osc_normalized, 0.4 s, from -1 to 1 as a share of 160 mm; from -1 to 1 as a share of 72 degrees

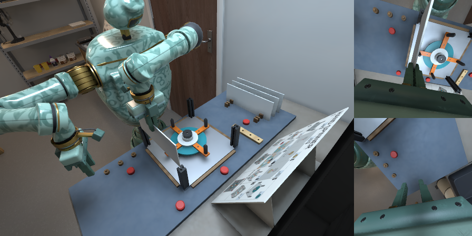R 423 -373 999, 0 1 -100, 94 -35 0, 30. L 454 -142 1039, 0 0 -100, 1 100 0, 3. Base. Camera 893 -313 1452, -65 40 -65, 62 78 -13

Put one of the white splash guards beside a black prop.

[0.000, 0.000, 0.000, 0.000, 0.000, 0.000, 0.45, -0.002, -0.002, -0.035, 0.000, 0.000, 0.000, 0.99, 0.000, 0.000, 0.000]
